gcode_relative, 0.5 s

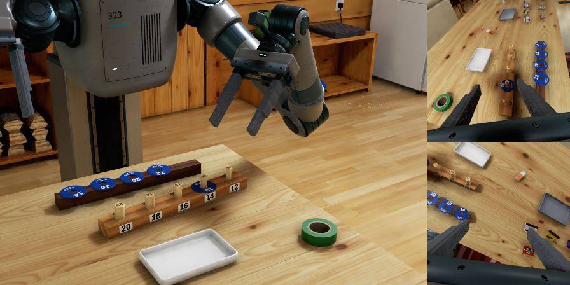R 399 -452 204, 43 -6 -90, 19 -97 15, 128. L 562 -46 143, 21 -74 -64, -97 -23 -5, 80. Camera 1314 -697 534, -72 57 -40, 62 78 1

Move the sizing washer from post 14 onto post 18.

T2 G91 G1 X3.5 Y-61.0 Z-47.0 A16.3 B5.5 C-4.0 S71.9
